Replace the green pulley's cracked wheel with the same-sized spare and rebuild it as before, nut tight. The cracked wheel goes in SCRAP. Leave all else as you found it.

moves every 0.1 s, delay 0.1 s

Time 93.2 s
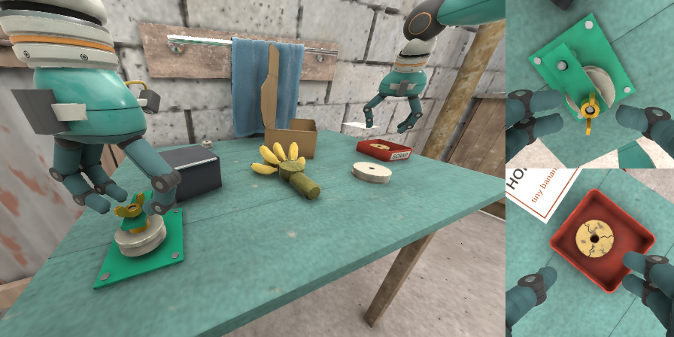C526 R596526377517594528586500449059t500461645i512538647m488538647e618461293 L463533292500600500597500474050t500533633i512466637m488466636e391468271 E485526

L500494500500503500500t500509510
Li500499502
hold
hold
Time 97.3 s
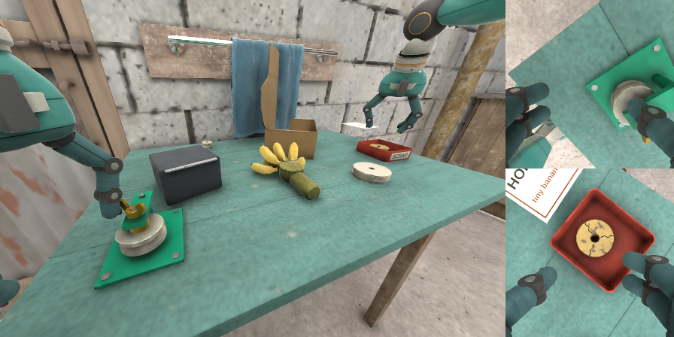C526 R596526377517594528586500449059t500461645i512538647m488538647e618461293 L455532281500600500525500597070t500542646i512456647m488456646e382468263 E485526

L527500507500485500500t500504500e523503522
L529500496500486500500t500505500
L525500485501486500500t500504500
L516500478500486500500
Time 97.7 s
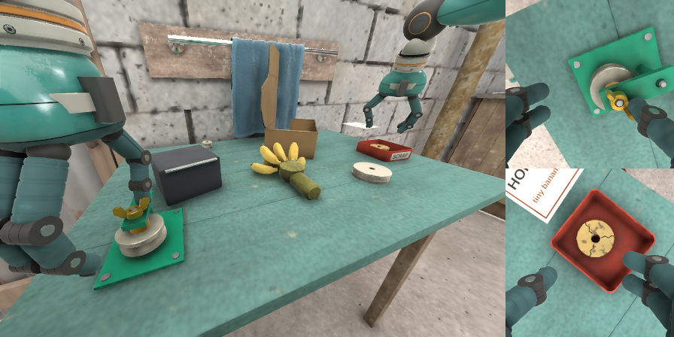C526 R596526377517594528586500449059t500461645i512538647m488538647e618461293 L466532283500600500500500600074t500546646i512456647m488456646e393471272 E485526

L503500477500486499500
L492501482500486499500t500497500
L484501492500486500500t500495500
L481501503499485500500
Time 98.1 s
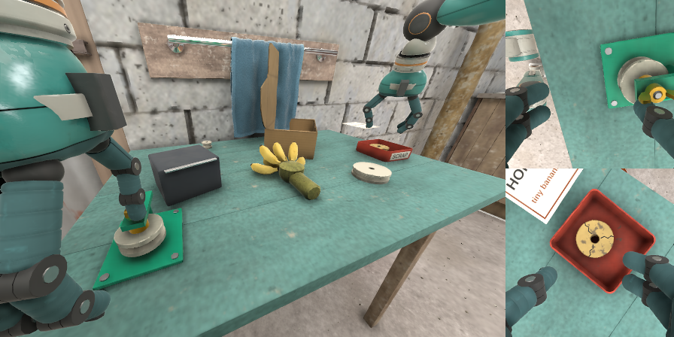C526 R596526377517594528586500449059t500461645i512538647m488538647e618461293 L467532276501600501482500598076t500549645i512456647m488456646e392472272 E485526

L486500515499485500500t500497500
L495500524500485500500
L507500526500485500500t500502500
L518500523500485500500t500504500e518500516
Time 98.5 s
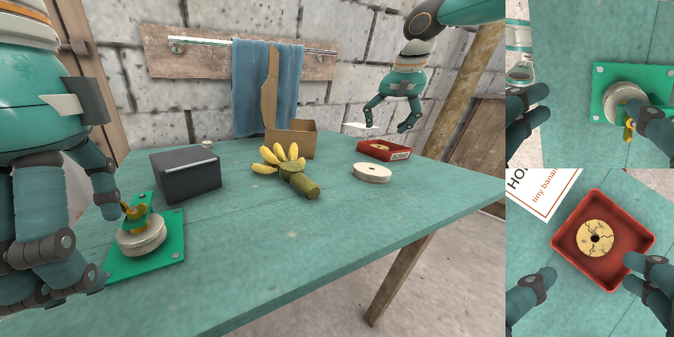C526 R596526377517594528586500449059t500461645i512538647m488538647e618461293 L462532281500600500461500592068t500541645i512456647m488456646e389472269 E485526

L526500513500486500500t500505500
L527500504501487500500t500504500
L510500503501492500500
L492500505
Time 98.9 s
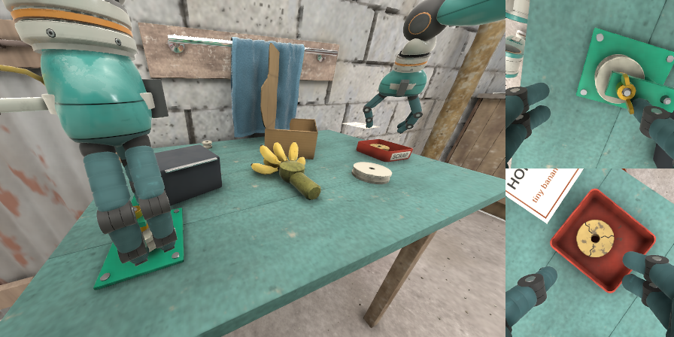C526 R596526377517594528586500449059t500461645i512538647m488538647e618461293 L472532287500600500440500580075t500548645i512456647m488456646e398473276 E485526

L489500505t500498500
hold
hold
hold
